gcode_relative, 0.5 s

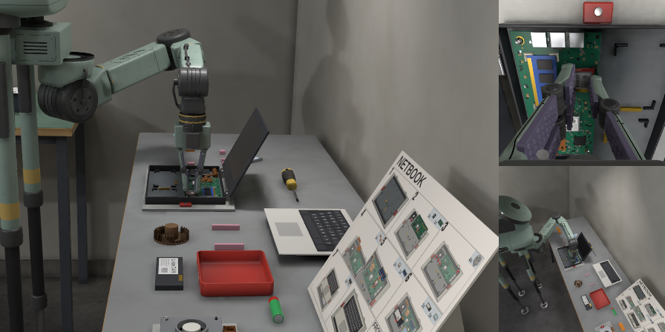R 530 -133 42, 0 0 -100, -100 0 0, 14. Base. Camera 486 -1881 592, 10 96 -28, 99 -9 4

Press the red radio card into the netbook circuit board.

G91 G1 X0.0 Y-0.3 Z-10.7
